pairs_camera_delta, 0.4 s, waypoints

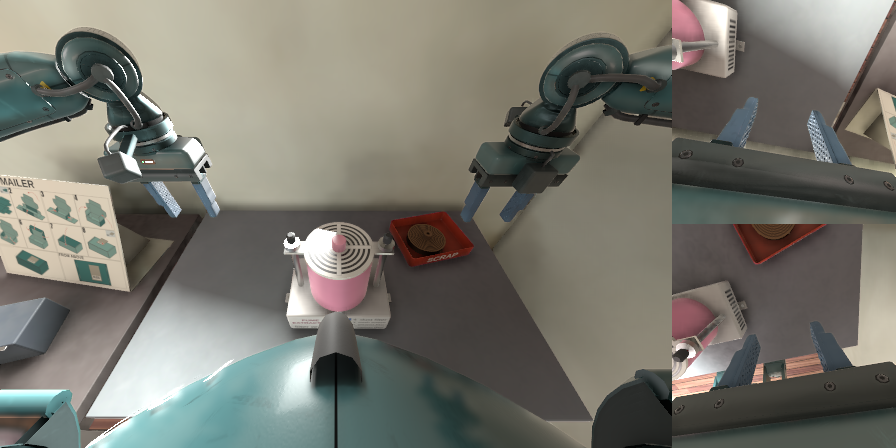R 265 -18 390, 1 70 71, 100 0 -1, 59. L -251 -27 393, 1 70 72, -100 0 1, 60. Base. Head 0 46. Camera 558, 0 -70 -72

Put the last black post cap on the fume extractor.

R: position x=+0 y=+0 z=+0 | L: position x=-3 y=+0 z=+0 rotation rx=+0.0 ry=-0.2 rz=+0.1 | base forward=+0 left=+0 turn_left=+0.0
